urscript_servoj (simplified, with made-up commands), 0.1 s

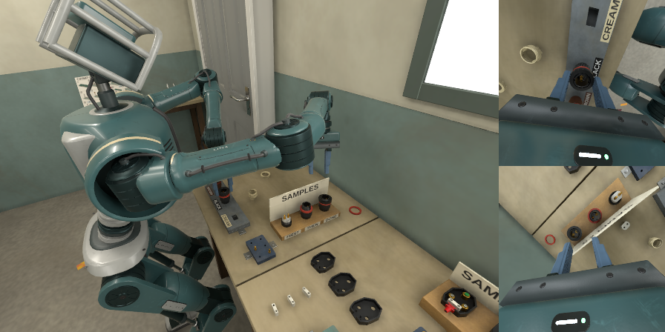R joints 100 23 -100 68 -84 102 -18, 545 -187 172, -12 -23 -97, -88 48 -1, 38. L joints 102 11 -110 123 -89 68 -163, 277 -2 75, 0 0 -100, -100 5 0, 42. Torso joints 340. Base. Camera 103 -684 598, 33 79 -53, 90 -43 -8
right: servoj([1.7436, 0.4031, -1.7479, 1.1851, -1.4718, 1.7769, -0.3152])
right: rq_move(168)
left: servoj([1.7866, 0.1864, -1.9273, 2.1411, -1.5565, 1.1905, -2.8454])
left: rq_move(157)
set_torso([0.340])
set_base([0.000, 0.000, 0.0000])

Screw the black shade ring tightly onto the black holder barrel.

left: rq_move(122)
set_base([0.000, 0.000, -0.0001])
